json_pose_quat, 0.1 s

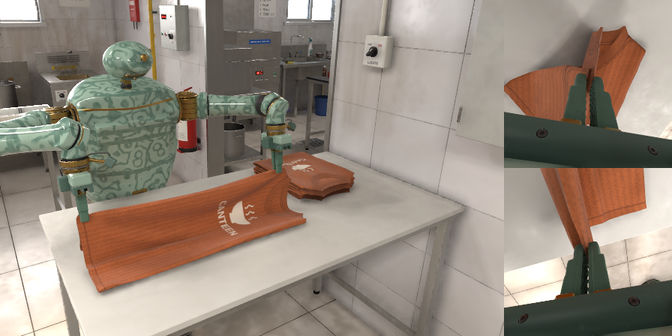R 523 -300 150, 13 -2 -99, 99 -8 14, 4. L 560 326 150, 14 -2 -99, 99 -8 14, 7. Base. Camera 1527 -550 652, -73 58 -36, 62 79 2
{"right": {"position": [0.523, -0.300, 0.150], "rotation": [0.051, 0.735, 0.675, 0.044], "gripper": 0.004}, "left": {"position": [0.560, 0.326, 0.150], "rotation": [0.052, 0.733, 0.676, 0.045], "gripper": 0.007}, "base": [0.000, 0.000, 0.000]}

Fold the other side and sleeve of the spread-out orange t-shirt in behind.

{"right": {"position": [0.545, -0.302, 0.170], "rotation": [0.060, 0.734, 0.674, 0.054], "gripper": 0.001}, "left": {"position": [0.581, 0.325, 0.172], "rotation": [0.064, 0.732, 0.675, 0.058], "gripper": 0.008}}
